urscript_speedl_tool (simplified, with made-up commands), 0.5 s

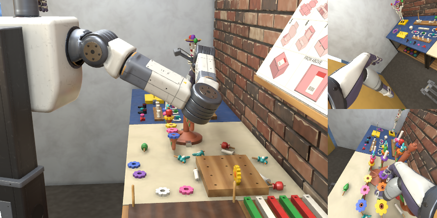R 86 359 1446, -34 94 5, 18 2 98, 32, tips 15 14 124, 15 79 126, 6 43 74, -10 41 65, -21 39 59. L -565 13 1681, 0 100 0, -27 0 -96, 96, tips 15 12 123, 21 -106 124, 4 -106 125, -13 -107 122, -28 -104 102. Base. Camera 601, 0 28 96, 100 1 0

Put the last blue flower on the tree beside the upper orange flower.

right: speedl(in_tool([0.083, -0.142, 0.193, 0.29, 0.25, -0.71]), a=5)
right: rq_move(169)
right: set_thumb([0.000, 0.000, 0.000])
right: set_index([0.000, 0.000, 0.000])
right: set_middle([0.001, 0.001, 0.002])
right: set_ring([0.000, 0.000, 0.000])
right: set_little([0.000, 0.000, 0.000])
left: speedl(in_tool([0.000, 0.000, 0.000, 0.00, 0.00, 0.00]), a=5)
left: rq_move(0)
left: set_thumb([0.000, 0.000, 0.000])
left: set_index([0.000, 0.000, 0.000])
left: set_middle([0.000, 0.000, 0.000])
left: set_ring([0.000, 0.000, 0.000])
left: set_little([0.000, 0.000, 0.000])
set_base([0.000, 0.000, 0.000])
